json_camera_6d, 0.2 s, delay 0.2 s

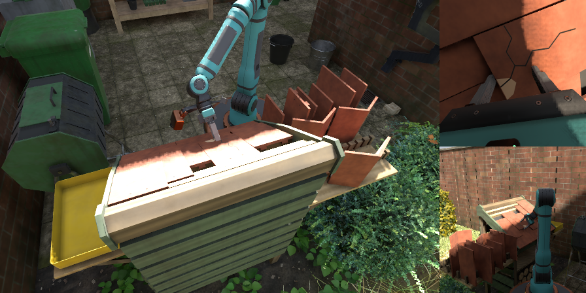R -13 -38 1056, 35 93 10, 10 7 -99, 76. Base. Camera 1630, 0 -66 -75
{"arm": {"position": [-0.013, -0.038, 1.056], "rotation": [0.932, -0.355, 0.071, 0.102, 0.070, -0.992], "gripper": 0.076}, "base": [0.000, 0.000, 0.000]}

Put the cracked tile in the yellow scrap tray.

{"arm": {"position": [-0.014, -0.044, 1.046], "rotation": [0.779, -0.625, 0.054, 0.105, 0.046, -0.993], "gripper": 0.072}, "base": [0.000, 0.000, 0.001]}
